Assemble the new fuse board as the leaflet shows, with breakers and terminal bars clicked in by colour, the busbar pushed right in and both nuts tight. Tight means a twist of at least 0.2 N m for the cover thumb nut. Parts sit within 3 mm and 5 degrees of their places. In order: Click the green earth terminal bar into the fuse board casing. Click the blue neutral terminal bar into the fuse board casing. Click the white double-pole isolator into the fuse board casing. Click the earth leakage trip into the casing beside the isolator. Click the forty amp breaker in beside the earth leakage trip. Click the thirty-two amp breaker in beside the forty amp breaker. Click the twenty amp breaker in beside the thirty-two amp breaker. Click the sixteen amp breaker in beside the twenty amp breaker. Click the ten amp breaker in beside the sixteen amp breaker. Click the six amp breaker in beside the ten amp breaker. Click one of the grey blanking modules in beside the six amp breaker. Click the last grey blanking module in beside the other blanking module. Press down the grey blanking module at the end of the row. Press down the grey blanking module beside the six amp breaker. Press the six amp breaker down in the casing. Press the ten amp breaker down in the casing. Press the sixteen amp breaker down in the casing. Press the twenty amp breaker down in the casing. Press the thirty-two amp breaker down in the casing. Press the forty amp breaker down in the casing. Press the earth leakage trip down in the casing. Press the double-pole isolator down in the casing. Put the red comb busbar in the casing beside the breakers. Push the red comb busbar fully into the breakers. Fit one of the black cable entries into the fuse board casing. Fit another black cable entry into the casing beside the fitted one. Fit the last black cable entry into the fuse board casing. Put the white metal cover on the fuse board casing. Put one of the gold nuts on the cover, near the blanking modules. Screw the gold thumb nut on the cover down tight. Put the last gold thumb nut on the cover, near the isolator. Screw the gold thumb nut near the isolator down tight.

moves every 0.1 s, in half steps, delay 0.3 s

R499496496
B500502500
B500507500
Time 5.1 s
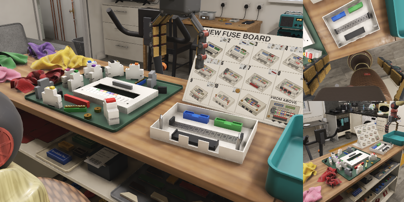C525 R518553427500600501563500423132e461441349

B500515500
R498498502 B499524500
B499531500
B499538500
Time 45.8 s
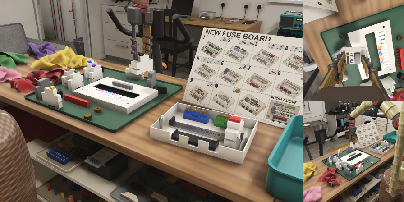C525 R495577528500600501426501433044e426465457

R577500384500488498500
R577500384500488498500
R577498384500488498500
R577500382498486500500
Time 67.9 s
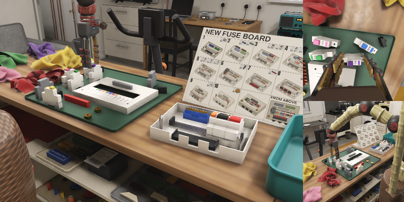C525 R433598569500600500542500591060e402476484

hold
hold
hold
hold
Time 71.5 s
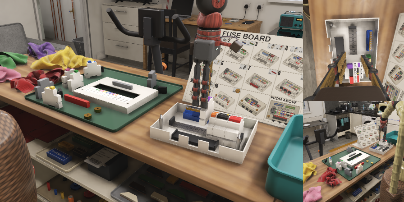C525 R542590449500600501548499588044e451472426

R498496500
hold
hold
hold
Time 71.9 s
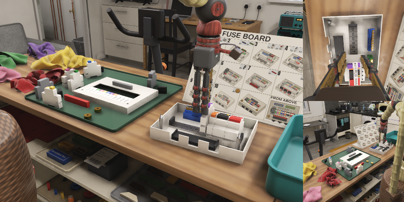C525 R541593449501600500548499588044e451473426

R495494505
hold
hold
hold
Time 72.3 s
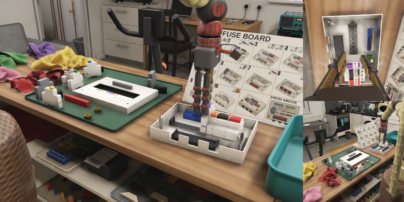C525 R541593450501600500548499588044e451473426

R498508498
R498518498500502500500
R498522498
R500516498
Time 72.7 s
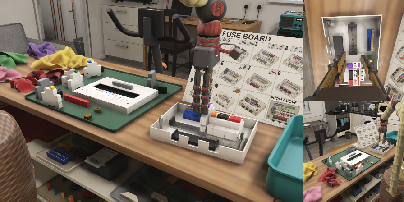C525 R541593450501600500548499588044e451473427

R498510498
R496508499
R496508499
R496514499
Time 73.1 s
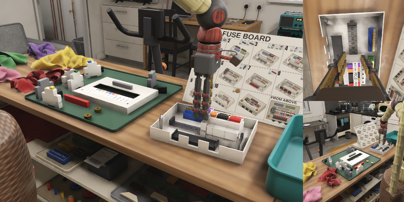C525 R542598450501600500548500588044e453475427

R496514501
R496520501
hold
hold
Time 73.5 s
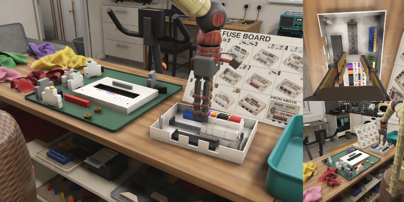C525 R542599449501600500548499587044e453476427

R496512499
R496504501
hold
R496502501
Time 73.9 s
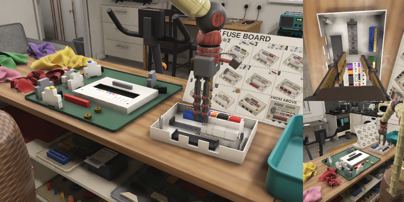C525 R542599450501600499549500587044e454477427

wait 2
R496496501
R496492501
R496490501
hold
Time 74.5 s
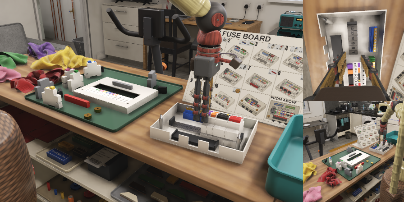C525 R542599450501600499549500587044e453476427

hold
R496496501
R496502501502498500512
hold
